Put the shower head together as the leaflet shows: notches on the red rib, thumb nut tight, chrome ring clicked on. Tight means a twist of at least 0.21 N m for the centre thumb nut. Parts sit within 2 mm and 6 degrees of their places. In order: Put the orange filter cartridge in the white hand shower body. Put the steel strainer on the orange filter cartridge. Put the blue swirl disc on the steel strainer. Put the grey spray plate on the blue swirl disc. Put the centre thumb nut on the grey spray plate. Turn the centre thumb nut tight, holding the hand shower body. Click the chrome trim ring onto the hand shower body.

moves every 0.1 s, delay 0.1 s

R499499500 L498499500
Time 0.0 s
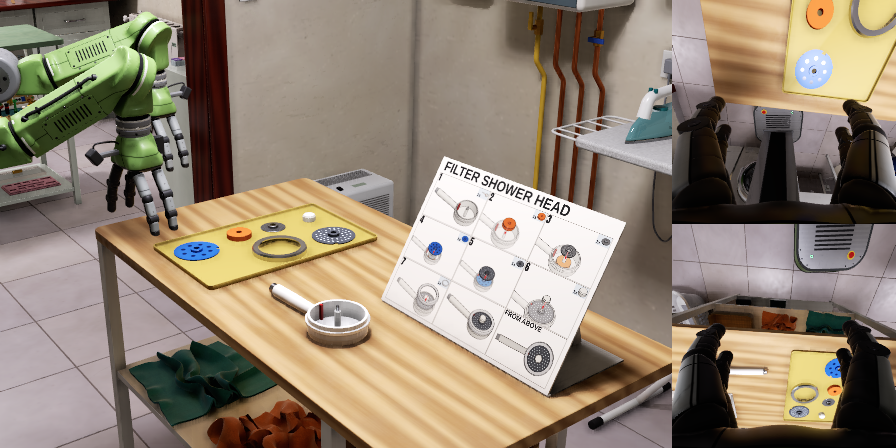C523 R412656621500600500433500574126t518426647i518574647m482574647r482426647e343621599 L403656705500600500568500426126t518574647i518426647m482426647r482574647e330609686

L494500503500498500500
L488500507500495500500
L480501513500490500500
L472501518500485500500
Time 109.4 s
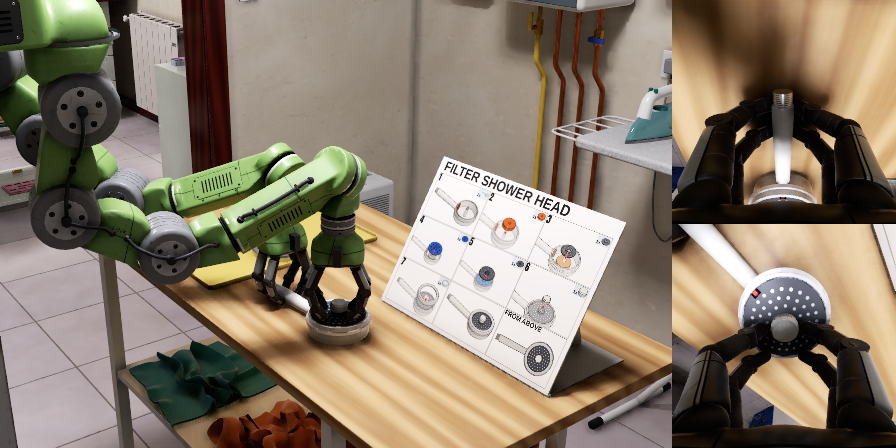C523 R500695605499600500598501518034t519475647i518525647m482525646r482476646e431653580 L473705641500600500577500564017t518515645i518482646m482482646r482516646e397659647

R507498505501440499500
R506499507500440500500
R504499508500440500500e505486504 Le501500500
R502499509500440500500e503487503
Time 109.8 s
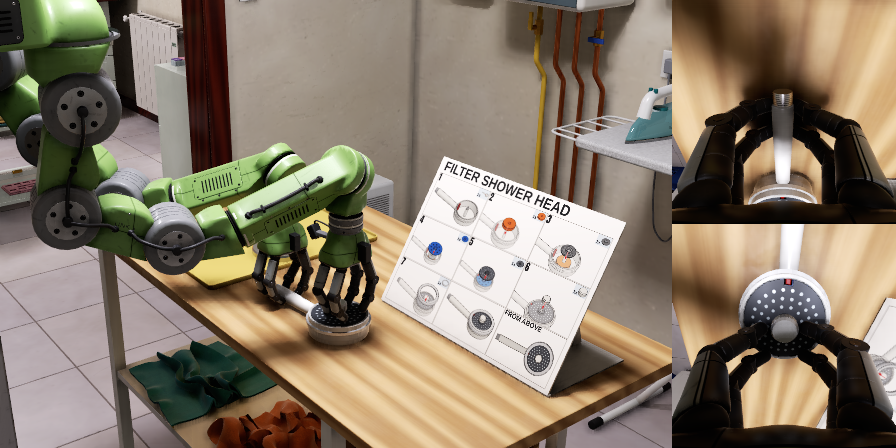C523 R503695607499600500551500586034t519475647i518525647m482525646r482476646e433649582 L473705641500600500577500564017t518515645i518482646m482482646r482516646e397659647

R500499509500441499500e501488503 Le501499500
R499498510500441499500
R496499509500441500500
R495498509500440500500
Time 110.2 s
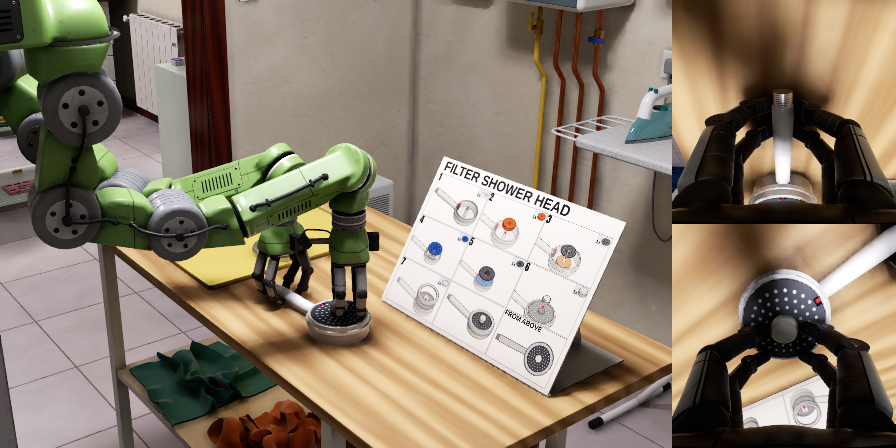C523 R504695610500600500481500598034t519475647i518525647m482525646r482476646e433645582 L473705641500600500577500564017t518515645i518482646m482482646r482516646e397659647

R492499508500440500500
R491499506500440500500
R490499504500441500500
R490499502501441500500
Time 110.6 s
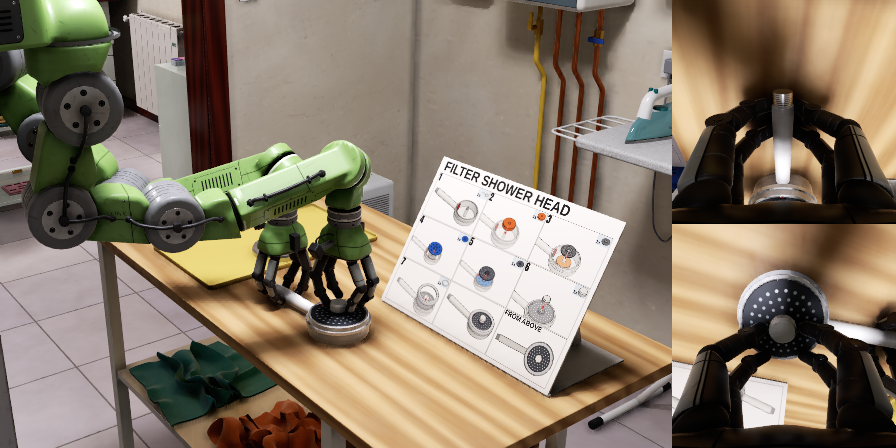C523 R501695614500600500409500541035t519475647i518525647m482525646r482476646e430641583 L473705641500600500577500564017t518515645i518482646m482482646r482516646e397659647

R489499501500440500500e493501498
R489499499500440500500e494508498 Le502500500
R490500497500441500500e494508497
R491499495500441500500e494503497
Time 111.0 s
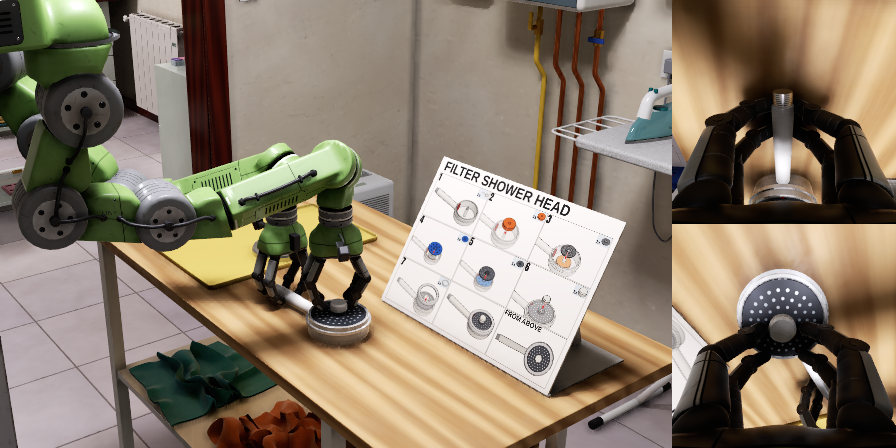C523 R497695614500600500409500459035t519475647i518525647m482525646r482476646e427643582 L473705641500600500577500564017t518515645i518482646m482482646r482516646e397659647

R492500493500440500500e494502496
R494499492500440500500e496503497
R495499492500440500500e497503497
R497499491500441500500e498501497
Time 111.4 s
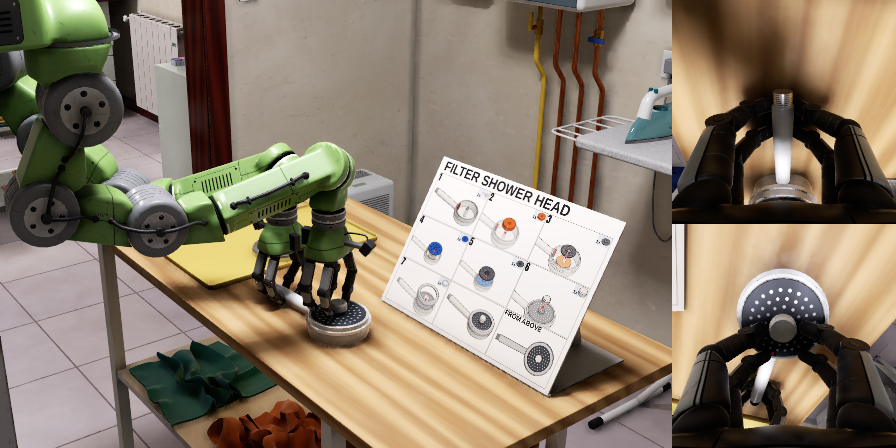C523 R495695611500600500469500405035t519475647i518525647m482525646r482476646e425644580 L473705641500600500577500564017t518515645i518482646m482482646r482516646e397659647

R499499491500443500500e500502498
R500499493500453500500e501500499
R500500495500466500500e501498499
R500499497500482500500e501498500 Lt501470483r499469485
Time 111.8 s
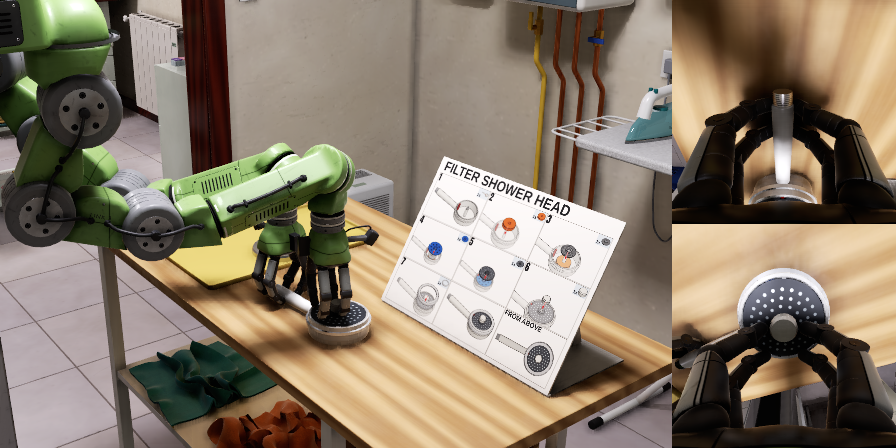C523 R495695608500600500541500409035t519475647i518525647m482525646r482476646e424644579 L473705641500600500577500564017t518515645i518482646m482482646r482516646e397659647

hold
hold
hold
Rt500504500i500496500m500496500r500504500
Rt500505500i500495500m500495500r500505500
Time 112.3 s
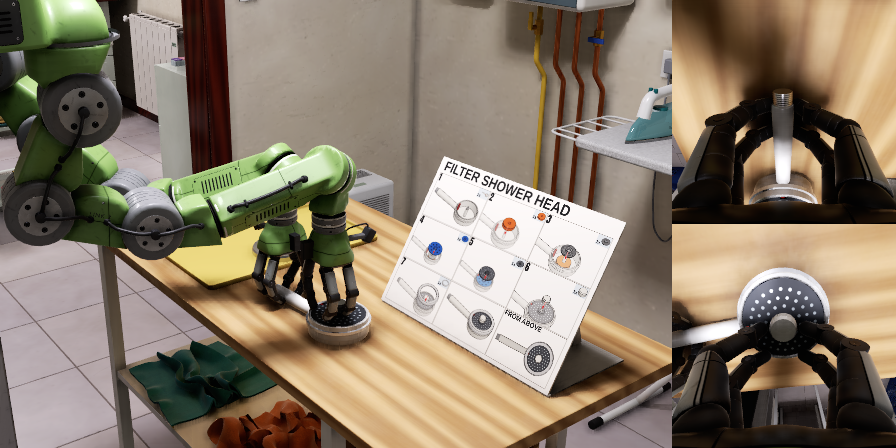C523 R495695607500600500550500413034t519475647i518525647m482525646r482476646e424644579 L473705641500600500577500564017t519515646i518482646m482482646r482516646e397659647

Rt500505500i500495500
Rt500505500i500495500m500495500r500505500
Rt500502500i500498500m500499500r500501500
Rt500505498i500493497m500495498r500505498
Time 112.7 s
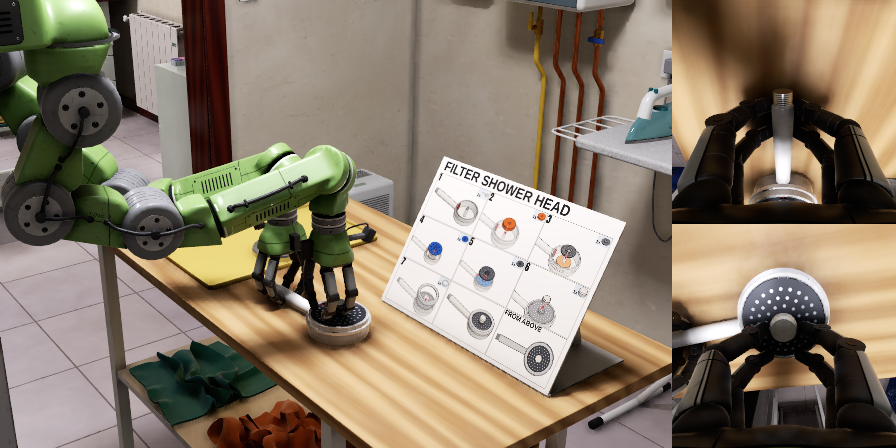C523 R495695607500600500550500413027t519479647i518522647m482519646r482481647e424644579 L473705641500600500577500563017t519515646i518482646m482482646r482516646e397659647

Rt500508496i500487495m500491496r500509496
Rt500510496i500485495m500489496r500511496
Ri500486495
Rt500510497m500495499r500505499
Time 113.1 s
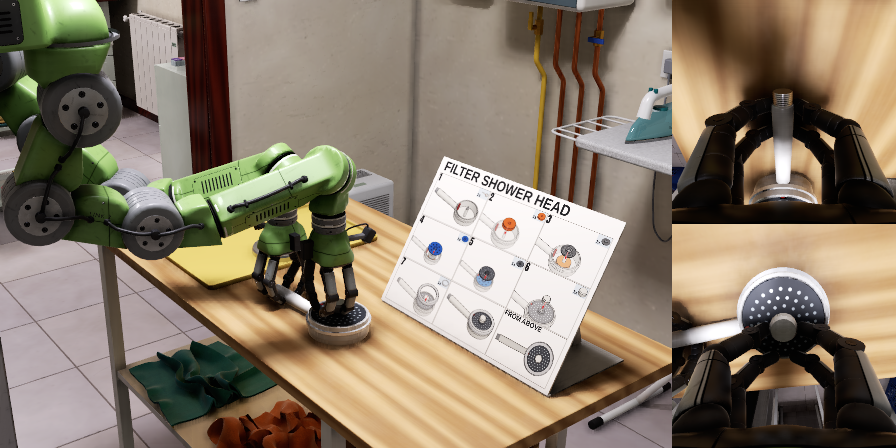C523 R495695607500600500550500413025t519479646i518520646m482510643r482490643e424644579 L473705641500600500577500563017t519515646i518482646m482482646r482516646e397659647

hold
hold
R498499501500504500500
R498499503500515500500
